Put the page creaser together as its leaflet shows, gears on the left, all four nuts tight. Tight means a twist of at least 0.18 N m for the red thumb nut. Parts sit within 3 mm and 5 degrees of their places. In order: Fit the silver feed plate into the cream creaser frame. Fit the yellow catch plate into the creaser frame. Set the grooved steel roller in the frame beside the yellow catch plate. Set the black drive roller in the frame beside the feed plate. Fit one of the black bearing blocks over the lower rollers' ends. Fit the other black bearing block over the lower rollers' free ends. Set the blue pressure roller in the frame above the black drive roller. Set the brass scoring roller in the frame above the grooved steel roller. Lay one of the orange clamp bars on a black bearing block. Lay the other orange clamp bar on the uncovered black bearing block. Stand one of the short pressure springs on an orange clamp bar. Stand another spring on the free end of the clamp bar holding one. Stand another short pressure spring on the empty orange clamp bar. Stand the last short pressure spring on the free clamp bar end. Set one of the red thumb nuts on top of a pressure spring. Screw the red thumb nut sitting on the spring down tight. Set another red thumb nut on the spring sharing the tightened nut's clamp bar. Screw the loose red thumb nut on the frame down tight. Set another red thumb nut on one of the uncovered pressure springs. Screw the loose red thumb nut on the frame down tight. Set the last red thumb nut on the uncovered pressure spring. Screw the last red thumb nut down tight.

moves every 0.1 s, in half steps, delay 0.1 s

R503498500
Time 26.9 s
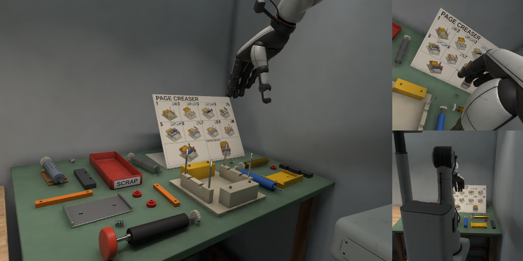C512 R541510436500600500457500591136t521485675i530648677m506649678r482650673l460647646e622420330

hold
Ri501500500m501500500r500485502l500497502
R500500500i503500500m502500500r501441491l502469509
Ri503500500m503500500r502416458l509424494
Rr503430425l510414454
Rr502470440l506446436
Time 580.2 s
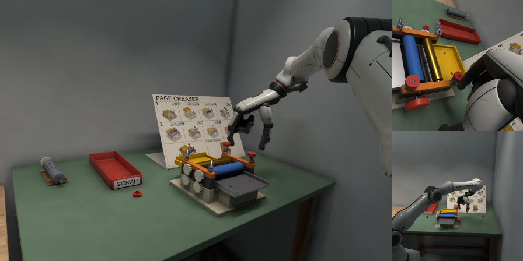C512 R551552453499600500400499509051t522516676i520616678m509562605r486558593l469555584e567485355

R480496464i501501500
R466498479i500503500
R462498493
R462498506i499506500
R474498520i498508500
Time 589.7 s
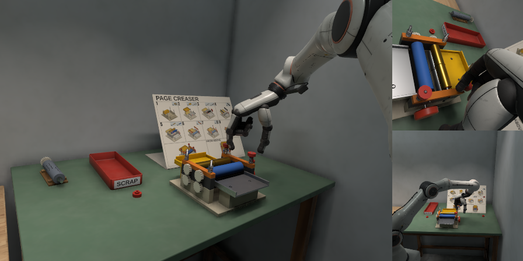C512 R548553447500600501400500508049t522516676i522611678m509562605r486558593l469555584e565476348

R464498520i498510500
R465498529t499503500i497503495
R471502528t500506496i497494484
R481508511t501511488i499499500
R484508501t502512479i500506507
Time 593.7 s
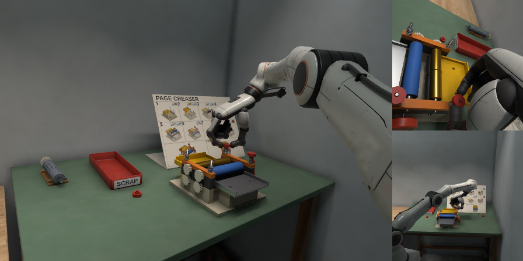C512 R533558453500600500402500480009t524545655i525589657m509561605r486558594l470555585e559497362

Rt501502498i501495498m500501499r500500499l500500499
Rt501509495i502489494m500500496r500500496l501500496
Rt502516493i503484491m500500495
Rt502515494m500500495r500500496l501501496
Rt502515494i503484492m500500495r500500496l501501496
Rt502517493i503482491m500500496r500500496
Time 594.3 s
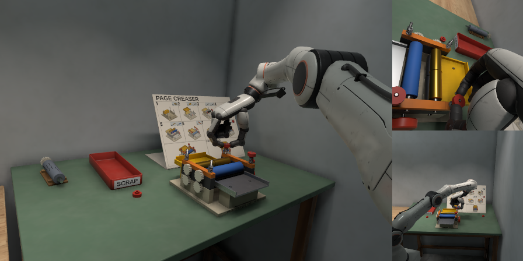C512 R533558453500600500402500480006t524546653i525586655m509562599r486557589l470556580e559497362

Rm500500496r500501496l500501497
Rt502517493m500500496r500501496l500501497
R500496497500502500500m500500496r499501496l500501497
R501496498500514500500m500501496r499501496l500501497
R502496497500528500500
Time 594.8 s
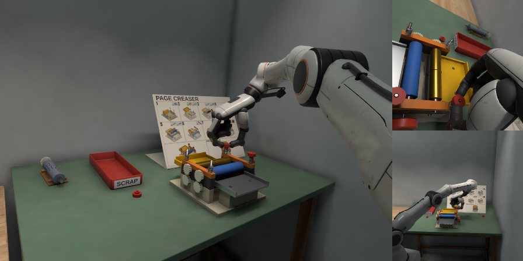C512 R533558453500600499402500482006t524547653i525586655m509562592r486558583l470558575e559497362

R502496497500536500500t503516494i503484493m500502498r500502498l500501498
R501496498503538500500t504517493i504482492m500502498r500502498
R501496498503538500500
R501496498502538501500
R502498497500538500500
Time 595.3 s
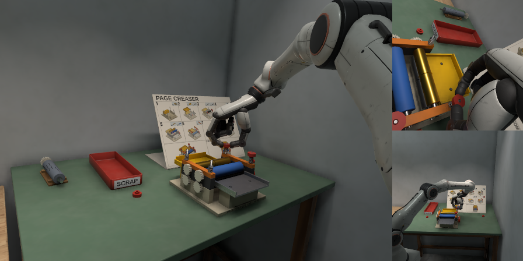C512 R533558453500600499401500516007t523547654i528585656m509564589r486560580l469559572e559481352

R502498497501538498500
R501498496503536500500
R501498496503536500500
R500498497500538500500t505518492r499501500
R500498497500538500500
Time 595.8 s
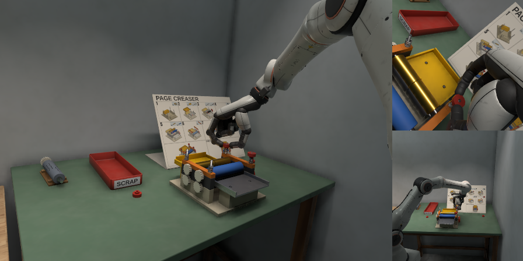C512 R533558453500600498412500547007t522547654i528585656m509564589r486560579l469559572e558469343

R501498496501538498500
R501498496501536498500
R501498496501536498500
R501498496501538498500t506518492
R501498496501538498500
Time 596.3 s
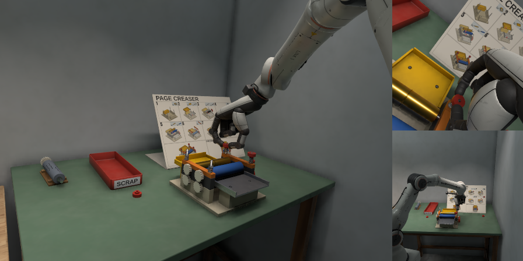C512 R533558453499600498437501577007t523547654i528585656m509564589r485561580l469559572e556462334

R501498496501538498500
R501500496501536498500
R501500496500536497500
R501500496500538497500
R501500496501538498500
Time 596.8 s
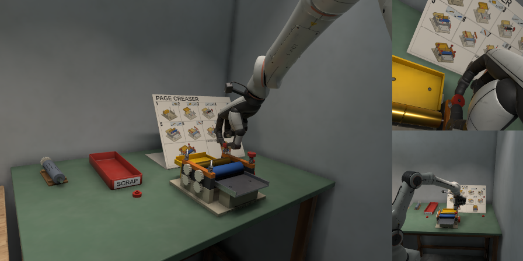C512 R533558453498600498468501595007t524547654i528586656m509564589r485561580l469559572e553457328

R501500496501536498500
R501500496500536497500t506518492
R501500496500538497500
R501500496500538497500
R500500497500538497500
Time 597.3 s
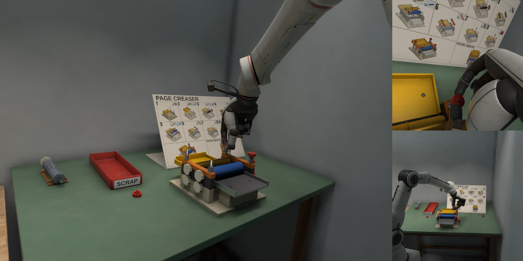C512 R533558453497600499500501600007t525547654i528585656m509564589r485561580l469559572e550455324

R500500497500538497500
R500500497498538499500
R500500497498538499500
R500500497500538497500
R500500497500538497500
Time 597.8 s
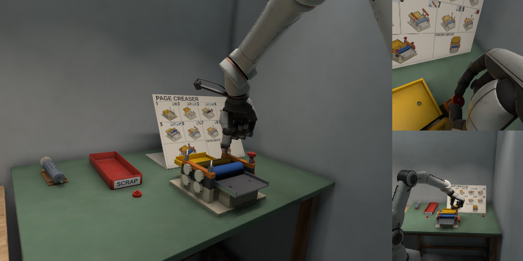C512 R533558452497600500538501592007t525547654i528585656m509564589r485561580l469559572e546456324

R501500498500538497500
R500500497498538499500t507519491i500483491
R500500497498538499500
R501500498498538499500
R500500497498538499500i503484492
